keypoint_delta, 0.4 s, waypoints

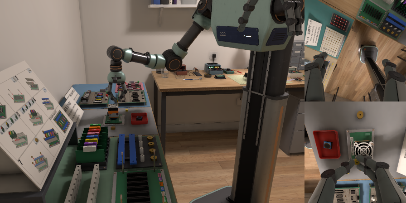R -181 413 1229, 0 100 0, -100 0 -10, 3, tips 0 -10 146, 12 11 147, -12 10 147. L 271 31 625, 0 100 0, -48 0 88, 126, tips 0 75 145, 12 -74 147, -12 -74 147. Base. Camera 526, 0 33 94, 100 0 0

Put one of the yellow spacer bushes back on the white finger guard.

R500510500496499500505499501t500504498i500497499m500497499 L500500500 B500500500
